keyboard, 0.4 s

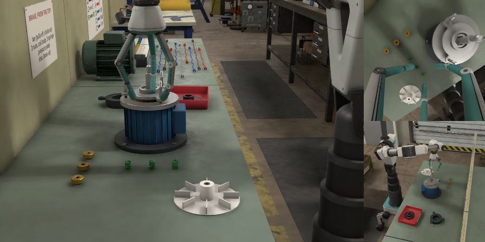R -78 294 1058, 0 100 1, 92 -1 40, 66, tips 0 -39 199, 34 20 199, -34 20 199. Base. Camera 466, 0 32 95, 100 1 0

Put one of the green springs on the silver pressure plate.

> d3 f70 s33 e16
